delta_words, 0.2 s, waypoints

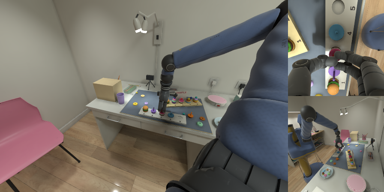R 139 471 573, -1 100 1, -31 0 -95, 0, tips 0 -7 153, 15 5 158, -15 4 157. Base. Head -37 31. Camera 534, 0 52 86, 100 0 0

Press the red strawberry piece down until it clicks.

R up 7 near 2 tipnear 1 open 1t500502503i500499501m500498500 B500500500 E501501
